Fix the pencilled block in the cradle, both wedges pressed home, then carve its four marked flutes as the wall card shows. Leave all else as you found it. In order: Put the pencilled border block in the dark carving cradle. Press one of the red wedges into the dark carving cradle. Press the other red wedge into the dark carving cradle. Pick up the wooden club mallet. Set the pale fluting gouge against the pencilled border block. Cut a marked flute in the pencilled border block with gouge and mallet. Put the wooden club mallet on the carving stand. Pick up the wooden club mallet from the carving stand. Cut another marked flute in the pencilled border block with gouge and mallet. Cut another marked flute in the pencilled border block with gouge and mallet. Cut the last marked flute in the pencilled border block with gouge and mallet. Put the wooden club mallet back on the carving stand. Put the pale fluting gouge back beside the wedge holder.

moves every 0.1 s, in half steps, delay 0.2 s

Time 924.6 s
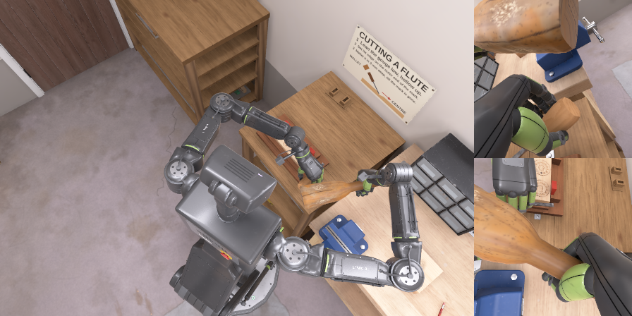C565 R603804354492590457482541589000t514549620i521545623m504544623r488547622l473548608e612764280 L560827374500599487428508569032t516479625i521431626m504432625r488437621l472436610e477775429

L483480523488464507500t501462485
L489486526486464508500
L494488531488464507500
L495490532489466508500
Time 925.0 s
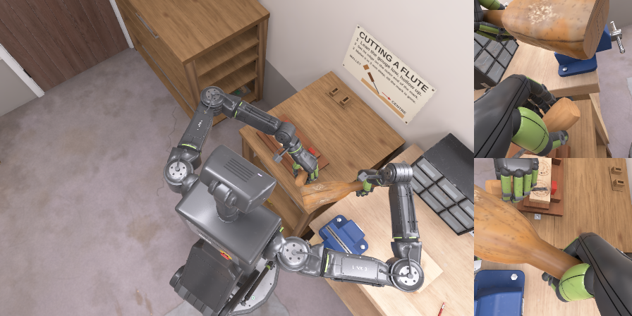C565 R603804354492590457482541589000t514549620i521545623m504544623r488547622l473548608e612764280 L556823378499597477411510545032t516479624i521431626m504432625r488437621l472436610e468770432

L496490534488466507500
L496492534488466507500
L494496531488466507500
L492502527489470506500e484490504
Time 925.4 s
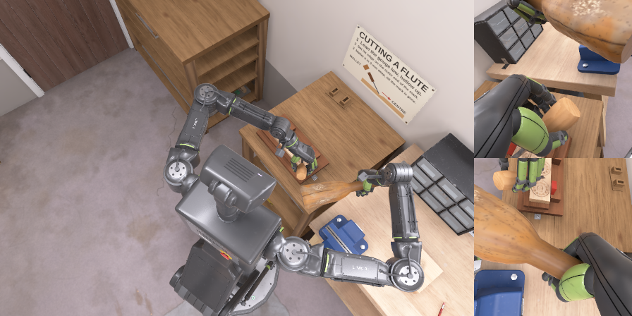C565 R603804354492590457482541589000t514549620i521545623m504544623r488547622l473548608e612764279 L556821385501595468402507520032t515479624i521431626m504432625r488436621l472436610e463768434

L492510518491476505500e488492502
L492514511495482503500
L491516505497490504500
L495506503498494501500
